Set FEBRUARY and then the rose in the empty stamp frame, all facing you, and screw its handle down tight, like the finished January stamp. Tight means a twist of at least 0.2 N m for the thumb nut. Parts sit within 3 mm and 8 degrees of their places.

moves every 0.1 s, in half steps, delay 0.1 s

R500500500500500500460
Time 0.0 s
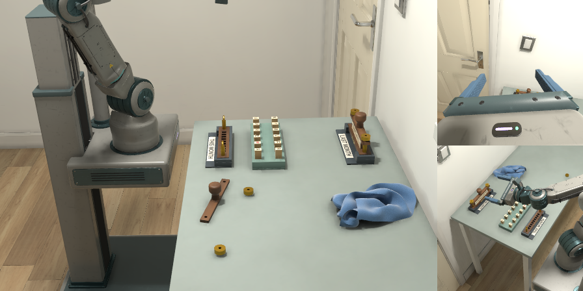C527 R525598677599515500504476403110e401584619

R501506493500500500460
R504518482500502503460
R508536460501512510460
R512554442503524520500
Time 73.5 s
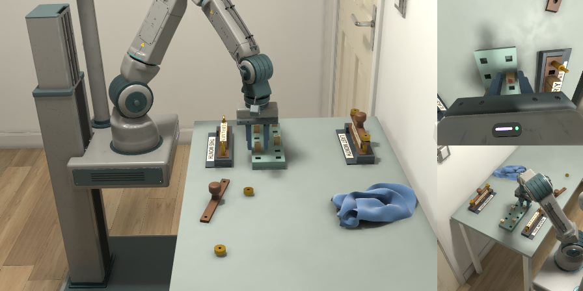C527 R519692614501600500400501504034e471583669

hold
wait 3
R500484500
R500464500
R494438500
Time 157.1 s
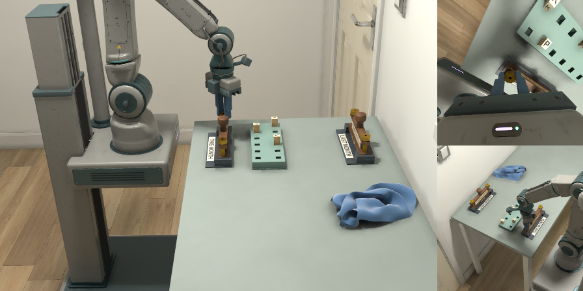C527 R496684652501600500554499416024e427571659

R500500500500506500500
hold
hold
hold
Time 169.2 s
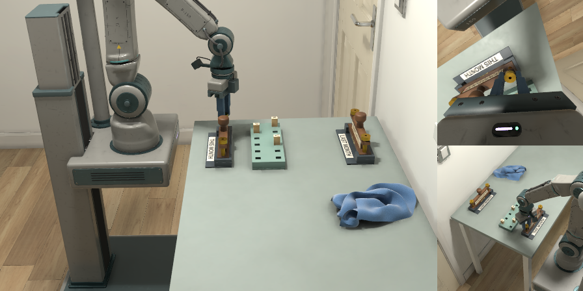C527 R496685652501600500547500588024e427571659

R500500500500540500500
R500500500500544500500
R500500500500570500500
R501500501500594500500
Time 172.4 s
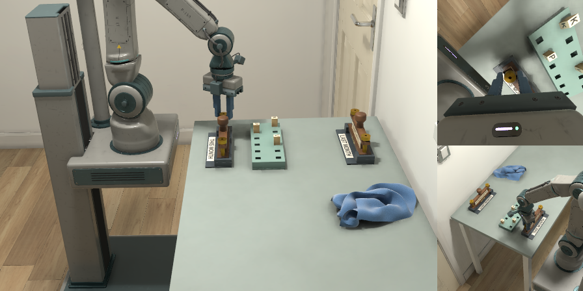C527 R496685652500600500584500445045e427571659

hold
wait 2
R501488499500500500514
R503474500
R506450500
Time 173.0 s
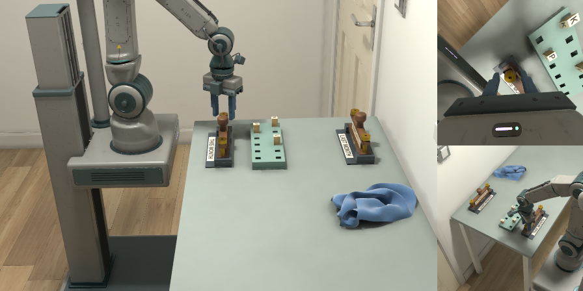C527 R496684652500600500583500445057e427571660

R508432500
R510420499
R508420500
R508438500
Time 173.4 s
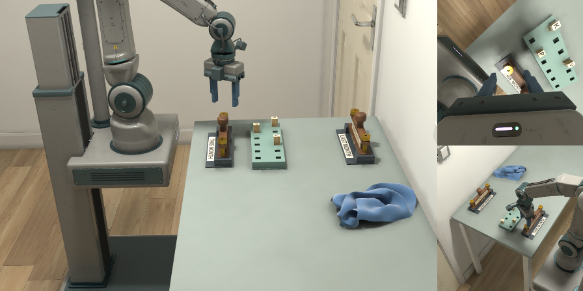C527 R497672652501600500583500445060e420572661

R506460500
hold
R500494500
hold
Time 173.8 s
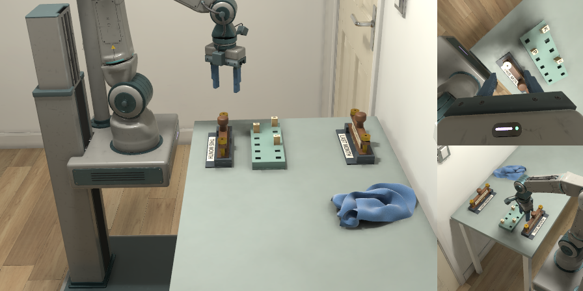C527 R498662652501600500583500445060e417572661

hold
hold
hold
hold
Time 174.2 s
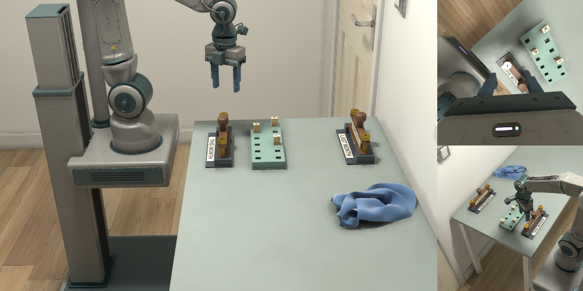C527 R498662652500600500583500445060e417572661

hold
hold
hold
hold
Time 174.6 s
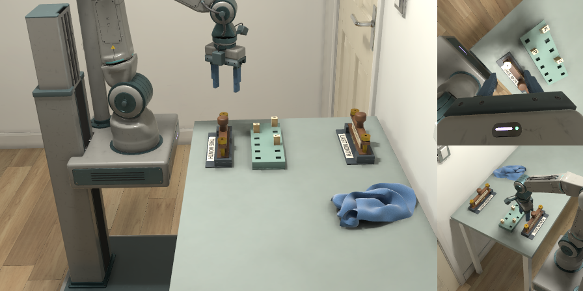C527 R498662652500600500583500445060e417572661

done
